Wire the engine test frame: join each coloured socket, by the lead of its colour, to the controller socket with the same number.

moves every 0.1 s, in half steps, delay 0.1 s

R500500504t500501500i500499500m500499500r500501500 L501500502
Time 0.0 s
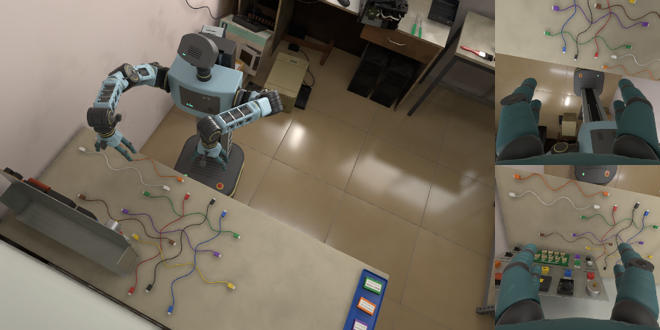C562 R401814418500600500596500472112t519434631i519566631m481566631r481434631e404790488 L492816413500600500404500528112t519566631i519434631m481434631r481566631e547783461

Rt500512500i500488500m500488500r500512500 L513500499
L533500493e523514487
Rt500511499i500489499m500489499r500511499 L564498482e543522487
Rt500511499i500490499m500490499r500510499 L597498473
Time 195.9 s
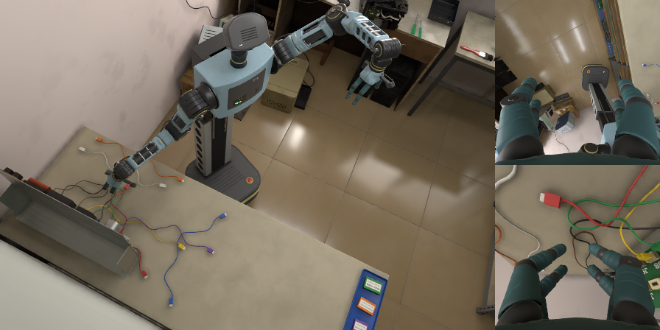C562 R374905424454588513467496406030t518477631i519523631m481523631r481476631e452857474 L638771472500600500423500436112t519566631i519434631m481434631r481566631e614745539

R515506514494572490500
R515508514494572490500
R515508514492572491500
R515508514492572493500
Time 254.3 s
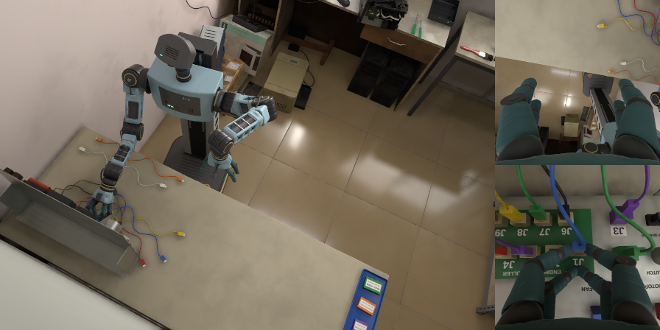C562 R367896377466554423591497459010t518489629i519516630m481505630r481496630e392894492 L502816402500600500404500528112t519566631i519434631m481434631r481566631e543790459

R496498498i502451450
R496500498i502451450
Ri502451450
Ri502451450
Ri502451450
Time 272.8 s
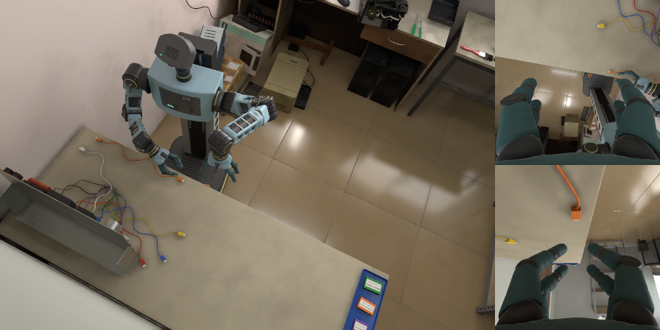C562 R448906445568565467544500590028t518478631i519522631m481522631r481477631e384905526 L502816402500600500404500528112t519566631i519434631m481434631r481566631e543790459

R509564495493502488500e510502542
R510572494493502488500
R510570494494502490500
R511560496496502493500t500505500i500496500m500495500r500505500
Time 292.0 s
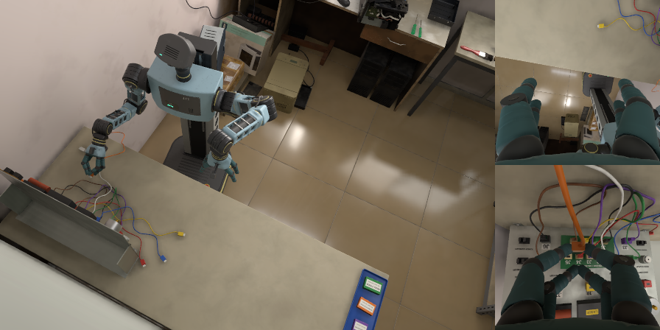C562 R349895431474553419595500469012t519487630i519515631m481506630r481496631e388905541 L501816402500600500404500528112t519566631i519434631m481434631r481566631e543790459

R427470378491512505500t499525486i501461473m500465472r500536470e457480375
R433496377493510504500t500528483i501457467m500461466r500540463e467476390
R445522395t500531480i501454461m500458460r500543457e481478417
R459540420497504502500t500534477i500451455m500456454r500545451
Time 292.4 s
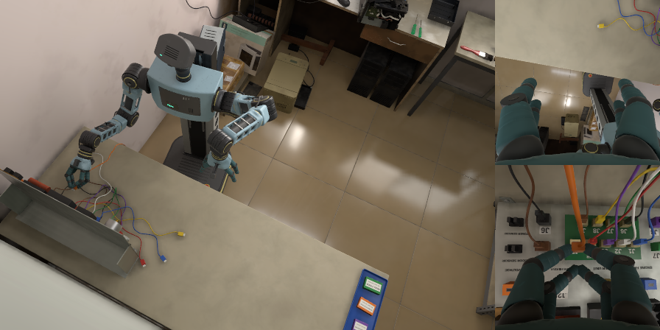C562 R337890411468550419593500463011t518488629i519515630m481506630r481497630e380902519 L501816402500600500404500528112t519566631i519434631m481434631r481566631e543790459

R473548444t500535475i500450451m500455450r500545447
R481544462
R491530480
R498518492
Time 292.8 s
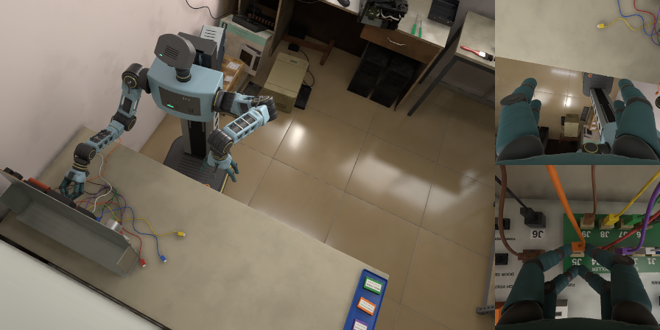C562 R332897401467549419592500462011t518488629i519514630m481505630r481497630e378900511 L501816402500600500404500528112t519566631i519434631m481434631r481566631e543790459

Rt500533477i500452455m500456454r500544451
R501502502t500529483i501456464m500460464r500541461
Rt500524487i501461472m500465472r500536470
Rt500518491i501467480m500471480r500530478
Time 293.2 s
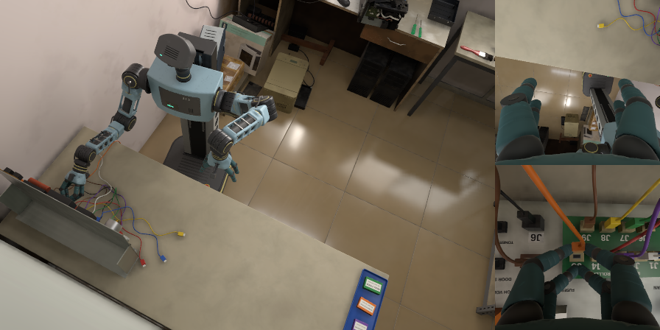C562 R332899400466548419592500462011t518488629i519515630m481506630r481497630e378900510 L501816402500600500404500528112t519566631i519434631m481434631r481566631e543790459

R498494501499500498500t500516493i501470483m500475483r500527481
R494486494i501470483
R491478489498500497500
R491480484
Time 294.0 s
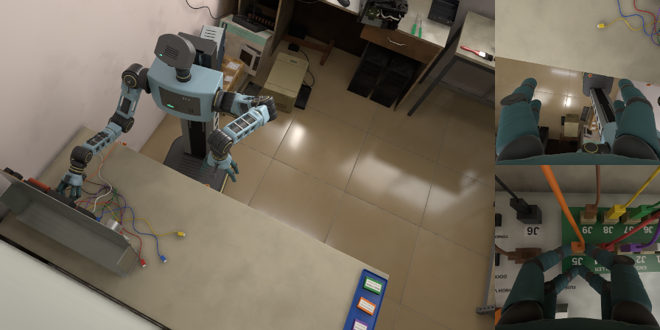C562 R330896396467549419592498462012t518487630i519515630m481506630r481497630e376898507 L501816402500600500404500528112t519566631i519434631m481434631r481566631e543790459

R496500493t500521490i501465479m500469478r500532476
Rt500525487i500461473m500465472r500536470
Rt500528484i500457467m500461466r500539464
Rt500531480i500454461m500458460r500542457
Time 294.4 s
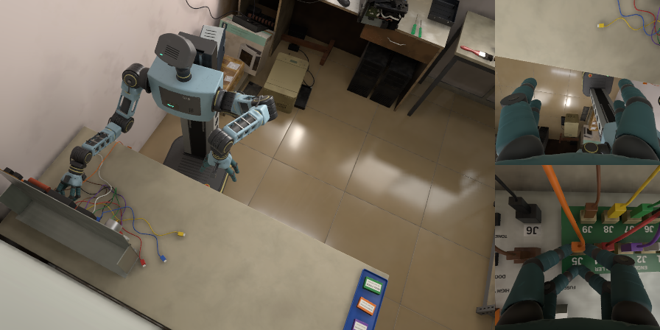C562 R330896396467549419592498462011t518487630i519514630m481506630r481497630e376897506 L502816402500600500404500528112t519566631i519434631m481434631r481566631e543790459

Rt500534477i500452455m500456454r500544451
Rt500535476i500451451m500455451r500545448
Rt500534476
hold
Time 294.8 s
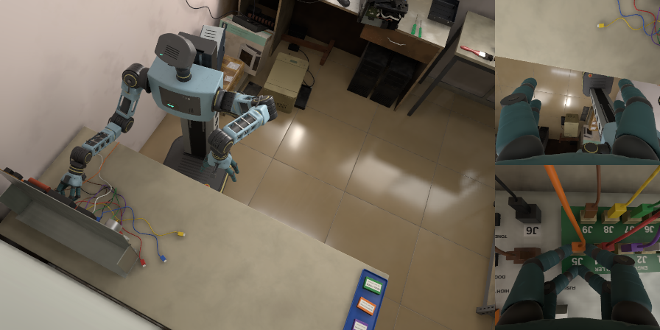C562 R330896396467549419592498462010t518488629i519514630m481506630r481497630e376897506 L502816402500600500404500528112t519566631i519434631m481434631r481566631e543790459

hold
R499500503
R502498508
hold
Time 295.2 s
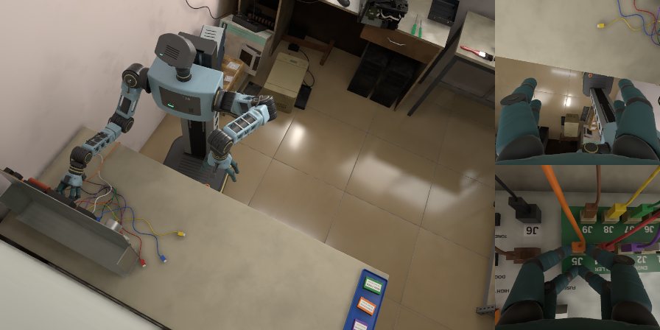C562 R330896396467549419592499462010t518488629i519514630m481506630r481497630e376897506 L501816402500600500404500528112t519566631i519434631m481434631r481566631e543790459

R502494503t500533478i500451453m500456453r500544450
R499494498t500528483i500455463m500460463r500541460
R498494497t501524487i500460471m500465471r500536469
R497498495t500519492i500466479m500471480r500530478
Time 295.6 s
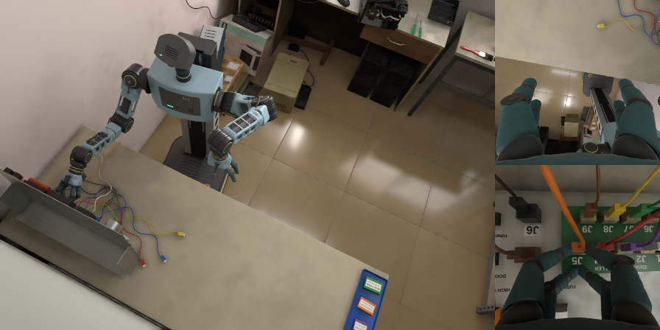C562 R330896396467549419592498462011t518488629i519514630m481506630r481497630e376897506 L501816402500600500404500528112t519566631i519434631m481434631r481566631e543790459

R497498495t500521490i500463475m500467476r500534474
R497500495t500526486i500459469m500463469r500538467
Rt500529482i500455463m500460463r500541460
R495500496t500532479i500453457m500457457r500543454
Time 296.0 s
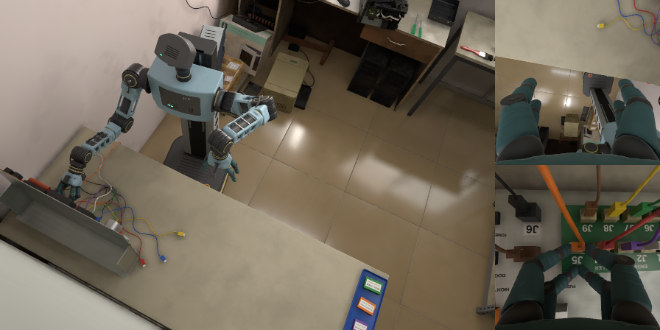C562 R330895396467549419592498462011t519487630i519514630m481506630r481497630e375897506 L501816402500600500404500528112t519566631i519434631m481434631r481566631e543790459

Rt500535475i500451451m500455450r500545447
Rt500534476
Rm500455451
hold
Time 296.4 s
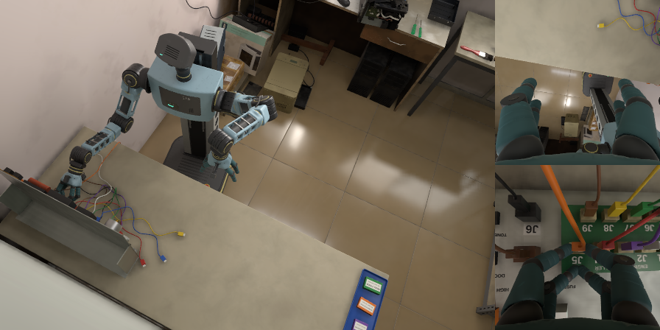C562 R330895396468549419592498462010t519488629i519514630m481505630r481497630e375897506 L502816402500600500404500528112t519566631i519434631m481434631r481566631e543790459

hold
R495502491497500502500
R491504484
R486504480495498503500
R484506477
Rt499534475i500451452
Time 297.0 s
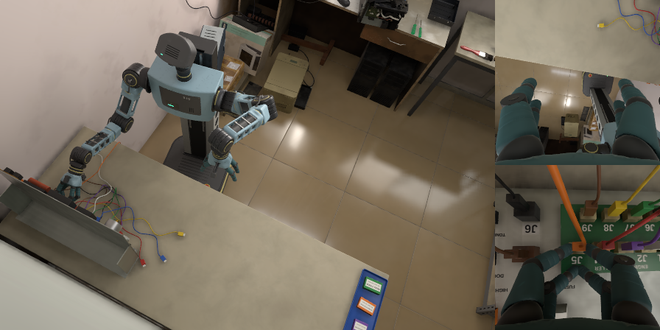C562 R330895395468548418593499462010t519488629i519515630m481505630r481497630e375896505 L502816402500600500404500528112t519566631i519434631m481434631r481566631e543790459

hold
R490506487
hold
hold
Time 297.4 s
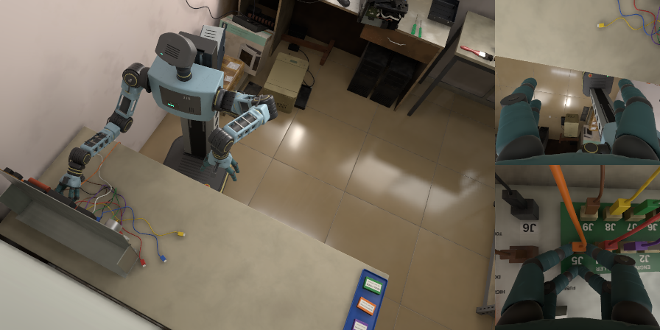C562 R329895394468547418593499463010t519489628i519515630m481505630r481497630e374896505 L502816402500600500404500528112t519566631i519434631m481434631r481566631e543790459

R496502493498502501500t500527484i500457468m500461466r500539464
R499500498500504500500t500510496i500483493m500484492r500516491
R501500502t500499500i500501500m500501500r500499500
R504498502500502500500t500497500i500503500m500503500r500497500
R505498504t500496500i500504500m500504500r500496500
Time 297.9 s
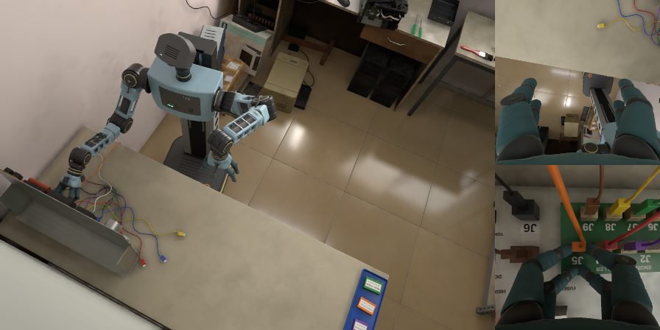C562 R329895394467548419592499462014t519487629i519517631m481508630r481495631e375896505 L501816401500600500404500527112t519566631i519434631m481434631r481566631e543790459

Rt500498500
Ri500501500
R502498508i500498500e508502498
R508496518
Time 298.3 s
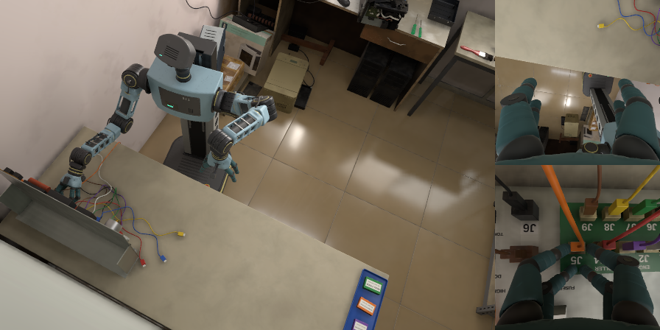C562 R329895394467548419592499462020t519483629i519520631m481511630r481492631e375897505 L501816402500600500404500528112t519566631i519434631m481434631r481566631e543790459

R514494533
R520492560503502501500t500500501m500507500r500491500
R521492582504502500500i500501500r500490500
R515494608508504498500t499498501m500507500e514526573
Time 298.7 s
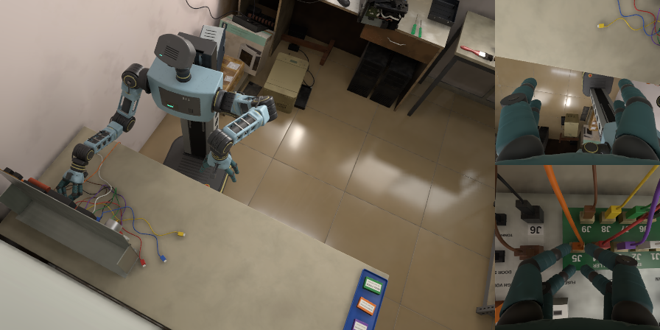C562 R332894401467548419592499461018t519484629i519518631m481514630r481488631e377899509 L501816401500600500404500528112t519566631i519434631m481434631r481566631e543790459

R509496626510506497500t499498501e514524582
R505498631511508496500r500498500e515520583
R502500625511508496500t500499501m500501501e514512582
R503500602510506494500e511506565
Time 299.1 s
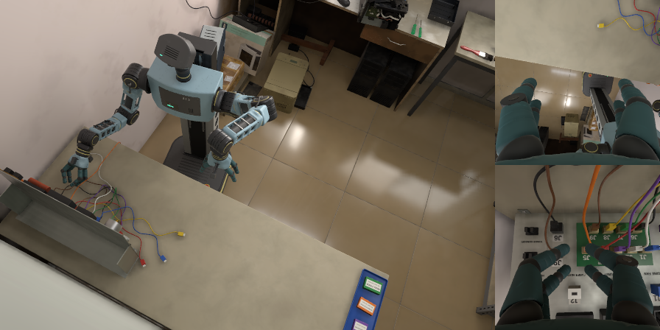C562 R333894421465553423591500458021t518482631i519519631m481519630r481482631e379903522 L501816402500600500404500528112t519566631i519434631m481434631r481566631e543790459

R501500575507504496500e509502548
R501498543e505502525
R500500521
hold
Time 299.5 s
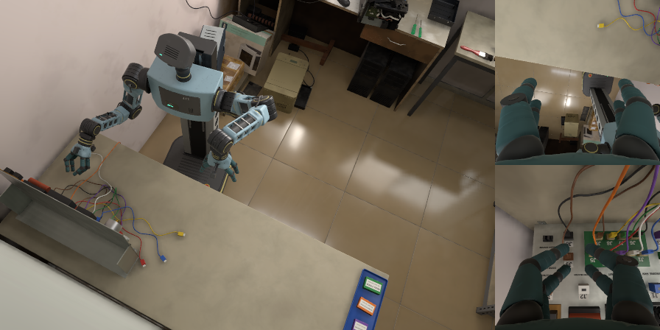C562 R333894433464557426590499456021t519481631i519519631m481519631r481481631e381904532 L501816402500600500404500528112t519566631i519434631m481434631r481566631e543790459

hold
hold
B500501500
B501508500
B504520500
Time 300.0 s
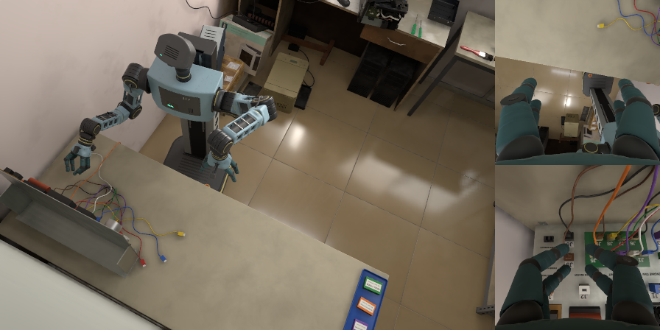C562 R333894434464557426590499456021t519481631i519519631m481519631r481481631e381904532 L501816402500600500404500528112t519566631i519434631m481434631r481566631e543790459

B506535500
B508548500
B509556500
R505496502 B510559500
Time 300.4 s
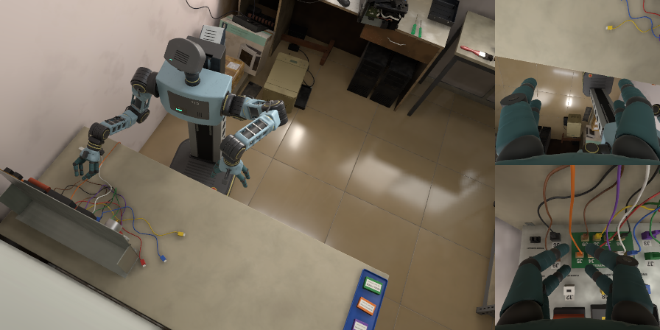C562 R347894427464557426590499456021t519481631i519519631m481519631r481481631e393904527 L515816395500600500404500528112t519566631i519434631m481434631r481566631e555790453

B510558501
B509553501
B507543500
B505530500
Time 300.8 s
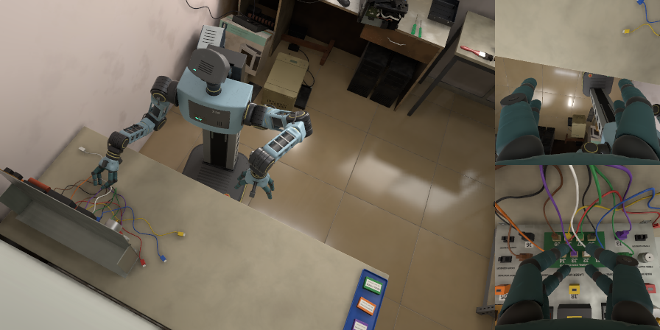C562 R369894416464557426590500456021t519481631i519519631m481519631r481481631e415904516 L538816384499600500404499527112t519566631i519434631m481434631r481566631e577790443

B503515500
hold
hold
hold
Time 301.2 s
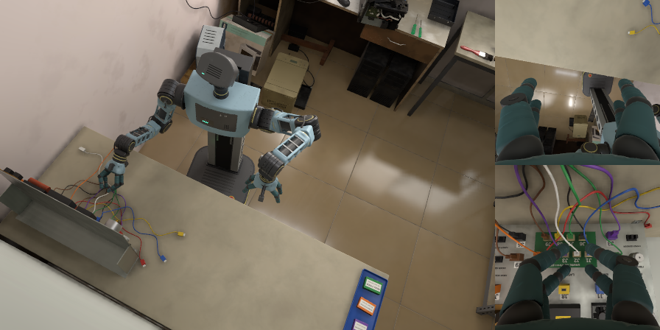C562 R374894414464557426590499456021t519481631i519519631m481519631r481481631e422904513 L543816382500600500404500527112t519566631i519434631m481434631r481566631e584790439

hold
hold
hold
hold
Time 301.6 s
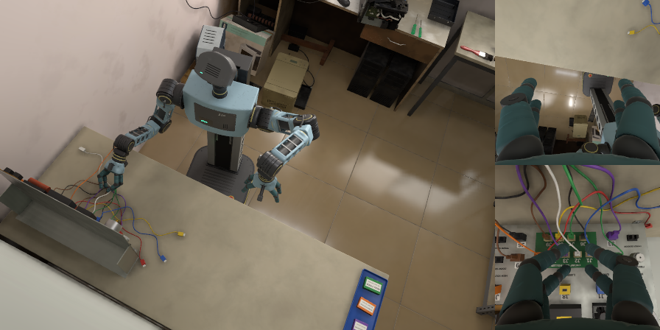C562 R374894414464557426590499456021t519481631i519519631m481519631r481481631e422904513 L543816382500600500404500527112t519566631i519434631m481434631r481566631e584790439

hold
R484502521
R466506542502502499500
R438514574503502498500
